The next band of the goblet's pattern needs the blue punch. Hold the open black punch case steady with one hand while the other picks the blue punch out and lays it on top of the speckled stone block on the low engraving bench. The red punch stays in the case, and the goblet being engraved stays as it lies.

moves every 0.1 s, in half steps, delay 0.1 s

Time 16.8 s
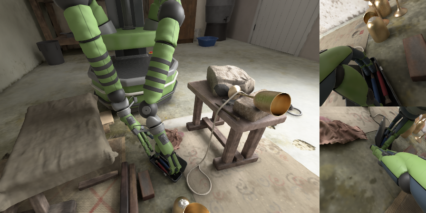C534 R459641383490599510566514426031t563622585i527662612m504674619e428489390 L496641347499600502435498576088t515512645i523409644m506407644e507508417

L497500505t500492501i500505500m500504500
Lm501504500
L499500502m501504500
Lt500494501i499503500m501504500
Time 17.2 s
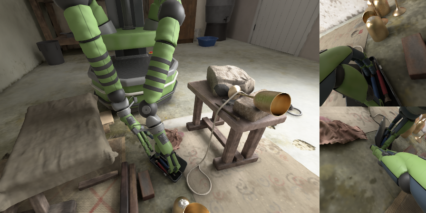C534 R459641383490599510566514426031t563622585i527662612m504674619e428489390 L495641348498600503435497576081t515507645i523414644m505409644e507507417

Lt500496501i499502500
Lt500498500i499501500m500502500
hold
R503500499 Lm500502500
R504500497 Lt500497501m501503500
R504502497 L499500502501500503500
R501502498
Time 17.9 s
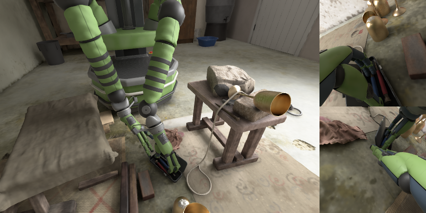C534 R460641383491599510566514426031t563622585i527662612m504673619e428489390 L495641348498600502435497576080t515507644i523414644m505410644e507507417

Rm500501499 Li500502500
hold
hold
L500502500504502502500
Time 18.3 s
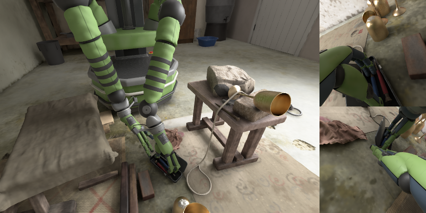C534 R460641383491599510566513426031t563622585i527662612m504674619e428490390 L495641348498600503435497576080t515507645i524414644m506410644e507507417

L500502500505502504500
hold
L499502502503500504500
hold
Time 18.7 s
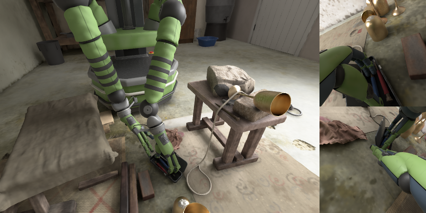C534 R460641383491599510566513426031t563622585i527662612m504674619e428490390 L495641348497600504435495576080t515507644i524414644m506411643e508507417

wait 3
L498500504
Rm500501499 L498498504
L498494504
L499490502t500497500
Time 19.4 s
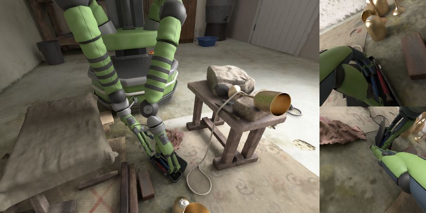C534 R460641383491599510566513426031t563622585i527662612m504674619e428490390 L495641348496600504435494576079t515507645i524414644m506410644e508507417

L499484502
Rm500500499 L500482500
Rm500500499 L500480500t500496501i499503500m500504500
Li500504500
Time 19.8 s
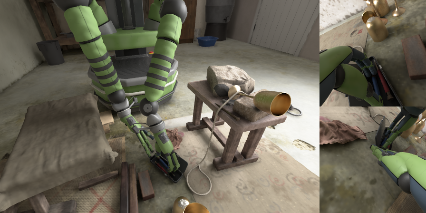C534 R460641383491599510566514426031t563622585i527662612m504674618e428490390 L495639348496600505435494576075t516504645i523415644m506413644e509505416

Rm500500501 L500492500t500496501i500504500m500504500
Rm500499502 Lt499500499i500499500m500501500
Rm500499501
L500498500i500501500m500501500
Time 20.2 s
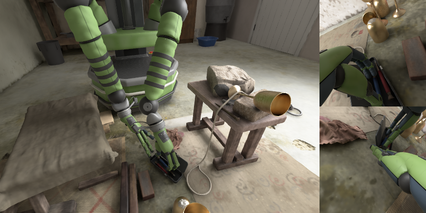C534 R460641383491599510566514426031t563622585i527662612m504674619e428490390 L495638348496600505435494576068t515501645i523419644m506417644e509503416

R500494500 L496496505t500495501i500507500m500507500
R500488500 L488494510500498500500t500490502i500510500m500511500
R504486497 L484492514502498501500t500496501i500501500m500501500
R507490495 L484492519503498504500t500501500i500501500m500501500
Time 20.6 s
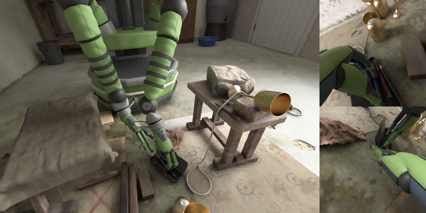C534 R460640383490599510566514426031t563622585i527662612m504673619e428489390 L494637349496600505435494576055t515495646i523425644m506424644e509503416

R508498493 L488494516t500498500i500503500m500503500
R505504494 L492498512
R502508496 Li500503500
R501508498 L496502503i500502500
